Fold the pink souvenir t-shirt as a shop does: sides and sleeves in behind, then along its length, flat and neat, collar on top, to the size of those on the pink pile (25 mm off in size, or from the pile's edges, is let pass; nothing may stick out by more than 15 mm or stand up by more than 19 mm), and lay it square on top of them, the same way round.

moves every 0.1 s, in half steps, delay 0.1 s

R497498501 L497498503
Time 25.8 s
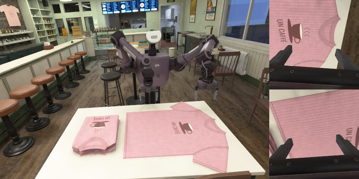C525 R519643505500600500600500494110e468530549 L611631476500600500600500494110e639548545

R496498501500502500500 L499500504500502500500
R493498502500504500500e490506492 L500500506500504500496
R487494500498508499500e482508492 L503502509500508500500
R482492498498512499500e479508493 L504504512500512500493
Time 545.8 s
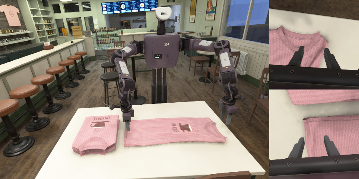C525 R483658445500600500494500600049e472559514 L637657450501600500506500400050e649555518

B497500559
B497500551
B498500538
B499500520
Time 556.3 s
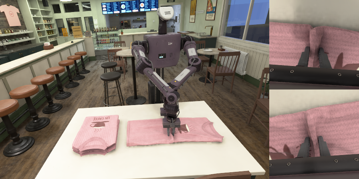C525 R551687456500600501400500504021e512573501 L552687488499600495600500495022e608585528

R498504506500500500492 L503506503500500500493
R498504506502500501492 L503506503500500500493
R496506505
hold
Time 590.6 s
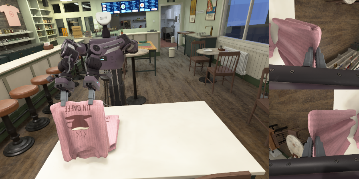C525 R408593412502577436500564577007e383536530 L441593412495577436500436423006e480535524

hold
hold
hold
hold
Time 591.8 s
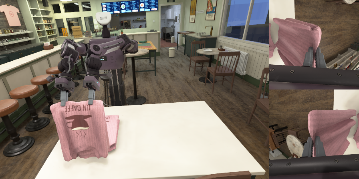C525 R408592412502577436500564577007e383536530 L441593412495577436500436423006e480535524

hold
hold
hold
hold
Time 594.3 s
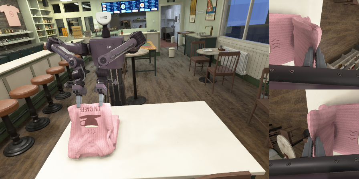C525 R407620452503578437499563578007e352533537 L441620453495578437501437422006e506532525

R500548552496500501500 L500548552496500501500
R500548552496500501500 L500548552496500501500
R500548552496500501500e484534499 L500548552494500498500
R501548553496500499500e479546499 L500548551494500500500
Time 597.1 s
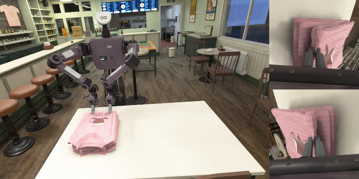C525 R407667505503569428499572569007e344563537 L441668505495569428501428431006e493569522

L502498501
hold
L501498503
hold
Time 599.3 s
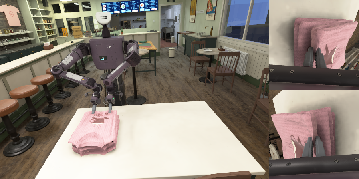C525 R407666504487574434500567574007e338587550 L441666505494574433500433425006e495563521

R501440452499496496500e489484501 L501442452501498498500e515448499
R501432446e497492497 L502432444501498498500e521446501
R503428440501498498500 L503428440499498497500e526448504
R503430440501498498500 L503428440499498497500e523452506
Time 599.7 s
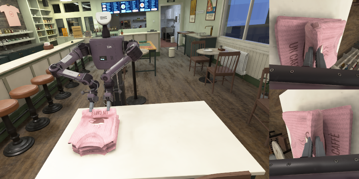C525 R407654494492574433500567574007e336584550 L441654495496574433500433425006e499553520

R503430440501498498500 L503430440501498498500e521454507
R504430438501498498500 L503430440501498498500e518456508
R504430438501500498500 L502430437501498498500e516460509
R504430438501500498500 L502430437503498499500e514466509
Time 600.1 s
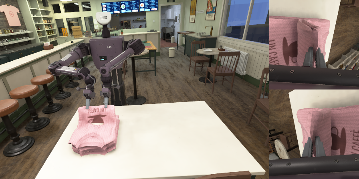C525 R408639480494575434499566575007e338579546 L441639481498575434500434425006e504543522

R504430436503500499500 L504430436503498497500e508468509
R504432438503500499500 L504434438
R503442446 L503442446501500498500
R502452454501500498500 L502450454501498498500
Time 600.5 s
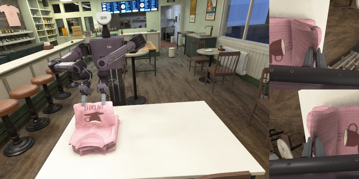C525 R408625466495576436500564576007e343573540 L442624466500576435500435424006e506535524

R502466469 L502466469
R502478482500500500500 L502478482500500500500
R502488494 L501488492
R502494501 L502494501500500500500
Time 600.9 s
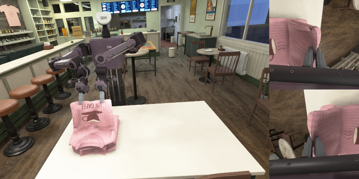C525 R408617458496577436501564577007e346569538 L442617458501577436500436423006e506533525

L501498504
hold
hold
hold
hold
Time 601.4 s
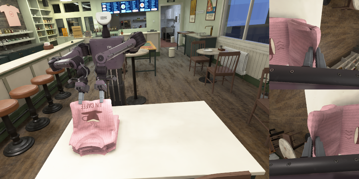C525 R408617457495577436501564577007e346569537 L442616458501577436500436423006e506533525

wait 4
R501490498502498501500 L503490497
R501480490 L504482489502500501500
R503466478503498499500 L505468478
R504454470e520456483 L504456468503500499500e489484503
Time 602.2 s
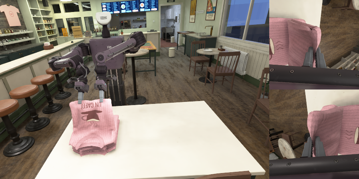C525 R408615456496577437500563578007e347568537 L442614456501577437500437423006e506532525

R503444459503500499500e527446482 L504444457e480480504
R502440448 L502438450501500498500
R502442444501500498500 L502440444
R503446440 L503444440501500498500
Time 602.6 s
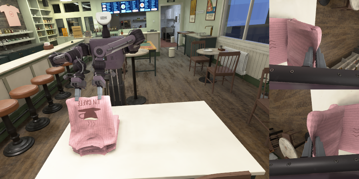C525 R409604447497579439500561579007e352559533 L443604447502578438499438422006e503528526

R502452437 L504448438
R503454434499500497500 L502450435499500497500
R504456432497500497500 L502454431496500499500
R502458429494500498500 L502460429494500498500
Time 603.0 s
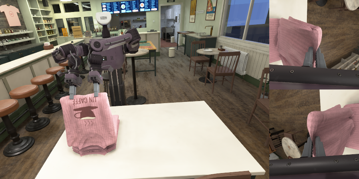C525 R409594432498579439501561579007e363551530 L443592432503579439499439421006e495527526

R502470431492500499500 L504470432492500497500
R502480435490502499500 L502480435490500499500
R501496446490502499500 L502496444490500499500
R500510454487500500500e583508502 L503510453487502500500
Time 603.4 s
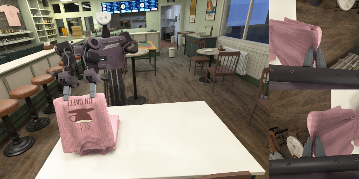C525 R410587416499577436502564577007e379545528 L443586416504576435498435424006e481532525

R498518468487500500500e560516503 L502516467487502500500
R497522484491502501500e537516502 L504514482492500499500
R499512497e521510501 L501506496494500500500
Re508506501 L502500507
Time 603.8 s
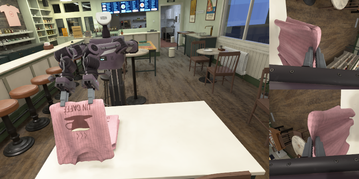C525 R410590406499572430502570572007e392546529 L443589406504572430497430428006e471541525

R499498515498500499500
hold
hold
hold
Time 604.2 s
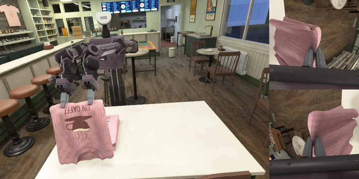C525 R410591405499571430502570571007e393547529 L443589406504571429497429429006e472541525

hold
hold
hold
hold
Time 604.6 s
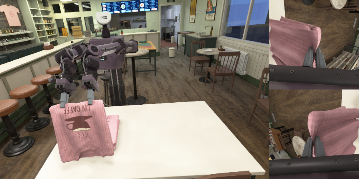C525 R410591405499571430502570571007e393547529 L443589406504571429497429429006e472541525

hold
hold
hold
hold
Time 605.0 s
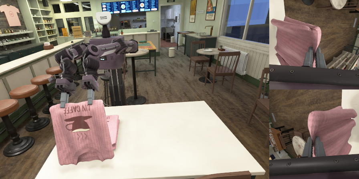C525 R410591405499571430502570571007e393547529 L443589406504571429497429429006e472541525

hold
hold
hold
hold
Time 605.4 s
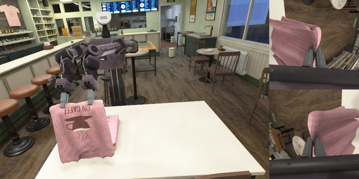C525 R410591405499571430502570571007e393547529 L443589406504571429497429429006e472541525

hold
hold
hold
hold
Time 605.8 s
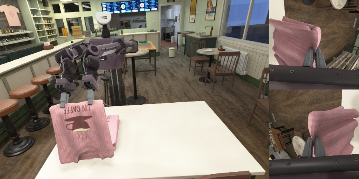C525 R410591405499571430502570571007e393547529 L443589406504571429497429429006e472541525

hold
hold
hold
hold
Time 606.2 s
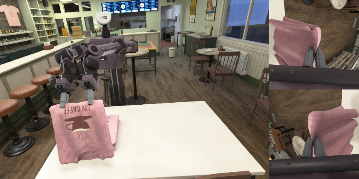C525 R410591405499571430502570571007e393547529 L443589406504571429497429429006e472541525

hold
hold
hold
R496490511494500500500 L508508515500498500500
R496508520e446516491 L508518520
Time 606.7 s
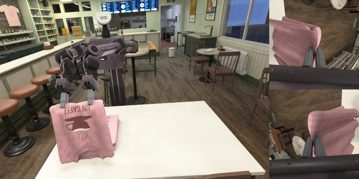C525 R410591405499571430502570571007e393547529 L443589406504571429497429429006e472541525

R494538525501500498500e458524494 L506526519
R498544520503498499500e480528498 L503536516
R501546517e484530497 L503546516500498500500
R501552521502498501500e484534499 L503554524
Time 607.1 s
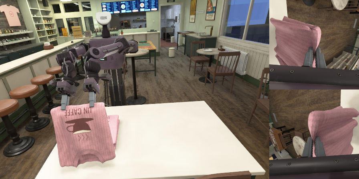C525 R409597407499570429502571570007e381551528 L444595408504571429498429429006e478541523

R500550538504498501500e465532503 L501552540504498501500
R501546555504498501500 L502548558506498502500
R500542565506498502500 L501542566506498502500
R501538568508498503500 L501538566508500503500e530498497
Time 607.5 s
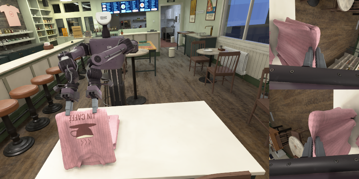C525 R409608414499572431501569572007e370558528 L444607415505573431500431427006e486541522

R501536566508500503500 L501538566508500503500e528500499
R502534564508500503500 L501538566508500503500e528504499
R501534566 L501536566e527502501
R500534565 L501534566501500503500
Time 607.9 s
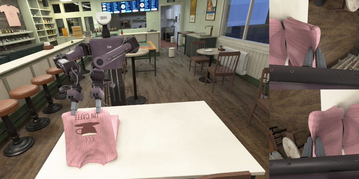C525 R409617428498576435499565576007e360563531 L444616429504576435501435424006e495540522

R499534567501500503500 L499534567
R501532568 L499534567501500503500
R501532566 L501536566
R500534565 L501536566
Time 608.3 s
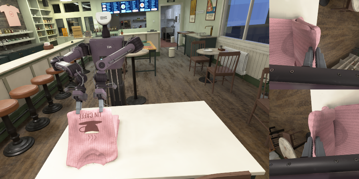C525 R409624442497576435498565576007e351568535 L444624443502577436502436424006e502540522

R500536565 L500538563500500500500e503514497
R498538563499500502500 L498538563e501512498
R498540563497500501500 L498538563498500499500e501516498
R499540561 L501538561496500499500e501520498
